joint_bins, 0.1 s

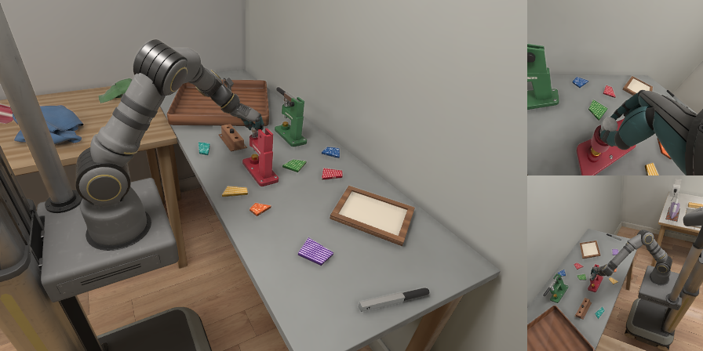R joints 2 32 50 102 101 -63 -36, 521 221 947, 34 25 -91, 62 -79 1, 12, tips 14 22 104, 13 55 105, 5 38 52. Torso joints 514. Base. Camera 106 -688 1473, 36 73 -58, 90 -43 3

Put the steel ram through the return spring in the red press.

128 128 128 128 128 128 128 0 129 123 130 127 132 130 128 128 128 128 128 128 128
